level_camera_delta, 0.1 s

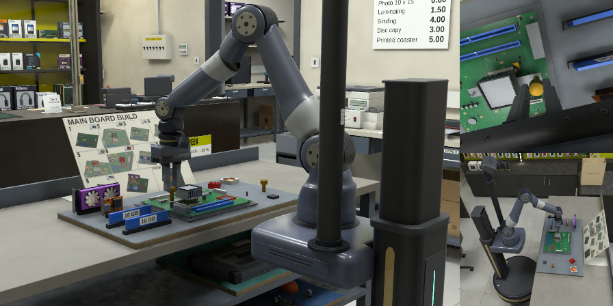R -165 374 1601, 0 100 0, -68 0 -74, 22. Base. Camera 469, 0 17 99, 100 0 0

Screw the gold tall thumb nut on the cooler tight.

R500500500500555500494
